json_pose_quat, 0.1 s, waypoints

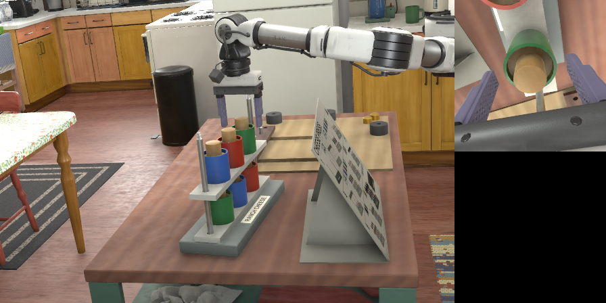R 753 223 1074, 0 0 -100, 99 -16 0, 79. Base. Camera 447 1695 1501, 22 -92 -31, -98 -20 -10
{"arm": {"position": [0.753, 0.223, 1.074], "rotation": [0.001, -0.761, -0.648, -0.001], "gripper": 0.079}, "base": [0.000, 0.000, 0.000]}

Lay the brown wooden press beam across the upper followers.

{"arm": {"position": [0.753, 0.219, 1.118], "rotation": [0.001, -0.761, -0.649, -0.002]}}
